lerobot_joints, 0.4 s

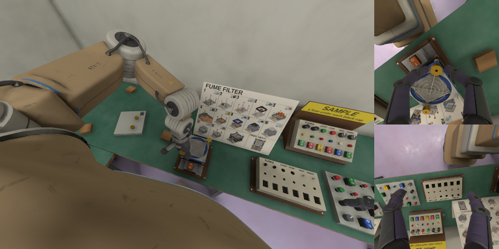R joints 147 60 -129 135 -80 26 69, 271 -365 312, 0 0 -100, 0 100 0, 126, tips 0 -74 146, 0 74 147. L joints 88 17 -113 121 -70 -15 81, 267 160 100, 0 0 -100, 35 94 0, 32, tips 0 25 146, 0 -24 147. Torso joints 587. Base. Head 28 55. Camera 80 33 646, 50 27 -82, 47 -88 0
{"right_j1.pos": 146.7, "right_j2.pos": 59.6, "right_j3.pos": -128.8, "right_j4.pos": 135.3, "right_j5.pos": -80.0, "right_j6.pos": 26.3, "right_j7.pos": 68.7, "right_grip.pos": 100, "right_thumb_x.pos": 0.0, "right_thumb_y.pos": -74.4, "right_thumb_z.pos": 146.1, "right_index_x.pos": 0.0, "right_index_y.pos": 73.7, "right_index_z.pos": 146.7, "left_j1.pos": 87.8, "left_j2.pos": 17.4, "left_j3.pos": -113.4, "left_j4.pos": 120.9, "left_j5.pos": -70.1, "left_j6.pos": -14.6, "left_j7.pos": 80.9, "left_grip.pos": 26, "left_thumb_x.pos": 0.0, "left_thumb_y.pos": 24.5, "left_thumb_z.pos": 145.9, "left_index_x.pos": 0.0, "left_index_y.pos": -24.4, "left_index_z.pos": 146.6, "t1.pos": 587.2, "forward.pos": 0.0, "left.pos": 0.0, "turn_left.pos": 0.0, "pan.pos": 28.1, "tilt.pos": 55.0}

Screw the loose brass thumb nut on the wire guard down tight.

{"right_j1.pos": 146.6, "right_j2.pos": 59.6, "right_j3.pos": -128.9, "right_j4.pos": 135.4, "right_j5.pos": -80.0, "right_j6.pos": 26.2, "right_j7.pos": 68.7, "right_grip.pos": 100, "right_thumb_x.pos": 0.0, "right_thumb_y.pos": -74.4, "right_thumb_z.pos": 146.1, "right_index_x.pos": 0.0, "right_index_y.pos": 73.6, "right_index_z.pos": 146.8, "left_j1.pos": 87.2, "left_j2.pos": 17.6, "left_j3.pos": -112.8, "left_j4.pos": 120.8, "left_j5.pos": -70.7, "left_j6.pos": -15.1, "left_j7.pos": 137.5, "left_grip.pos": 20, "left_thumb_x.pos": 0.0, "left_thumb_y.pos": 19.5, "left_thumb_z.pos": 145.9, "left_index_x.pos": 0.0, "left_index_y.pos": -19.4, "left_index_z.pos": 146.6, "t1.pos": 587.8, "forward.pos": 0.0, "left.pos": 0.0, "turn_left.pos": 0.0, "pan.pos": 28.0, "tilt.pos": 54.9}
